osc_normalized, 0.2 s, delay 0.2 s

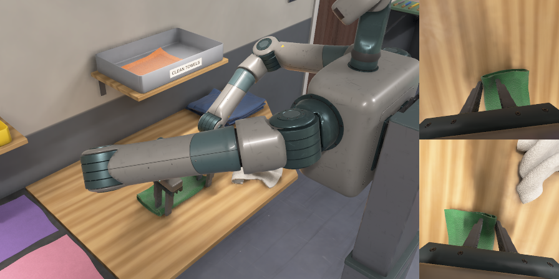R 541 36 19, 13 1 -99, -99 0 -13, 37. L 541 240 18, 12 0 -99, 99 0 12, 39. Base. Camera -296 901 1015, 57 -61 -56, -73 -68 0

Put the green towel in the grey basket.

[0.018, -0.003, 0.002, -0.010, 0.007, 0.000, 0.52, 0.020, 0.000, 0.001, -0.003, -0.002, -0.002, 0.48, 0.000, 0.000, 0.000]
